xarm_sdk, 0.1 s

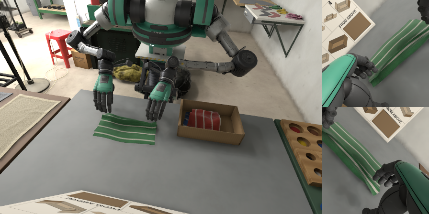R 458 -147 837, 17 3 -98, 96 23 17, 61, tips 15 9 124, 21 84 125, 4 84 125, -12 85 121, -28 87 109. L 461 54 839, 17 -4 -98, -96 22 -18, 67, tips 15 -6 124, 21 -87 125, 4 -88 125, -13 -88 122, -27 -86 110. Base. Camera 1024 159 1357, -76 -10 -65, -17 98 5
right.set_servo_cartesian([457.7, -147.4, 837.3, 170.1, 0.6, 103.4])
right.set_gripper_position(536)
right.move_thumb(15.0, 8.8, 124.1)
right.move_index(21.4, 84.4, 125.4)
right.move_middle(4.0, 84.3, 125.4)
right.move_ring(-12.3, 84.8, 121.5)
right.move_little(-27.9, 87.1, 109.1)
left.set_servo_cartesian([460.5, 54.1, 838.8, -169.6, -0.2, -103.0])
left.set_gripper_position(590)
left.move_thumb(15.1, -5.8, 124.3)
left.move_index(21.0, -87.2, 125.2)
left.move_middle(3.9, -87.6, 125.2)
left.move_ring(-12.7, -88.1, 121.9)
left.move_little(-27.1, -86.0, 110.1)
base.move(0.0, 0.0, 0.0)

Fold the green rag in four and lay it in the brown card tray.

right.set_servo_cartesian([453.2, -147.5, 846.9, 172.1, 0.5, 103.4])
right.set_gripper_position(535)
right.move_thumb(15.1, 8.9, 124.1)
right.move_index(21.3, 84.4, 125.3)
right.move_middle(4.1, 84.4, 125.4)
right.move_ring(-12.3, 84.9, 121.4)
right.move_little(-27.6, 86.5, 109.0)
left.set_servo_cartesian([456.1, 54.3, 848.4, -171.4, 0.1, -103.0])
left.set_gripper_position(587)
left.move_thumb(15.3, -5.9, 123.7)
left.move_index(20.9, -87.3, 125.2)
left.move_middle(3.9, -87.7, 125.1)
left.move_ring(-12.9, -88.4, 121.7)
left.move_little(-27.9, -89.5, 108.5)
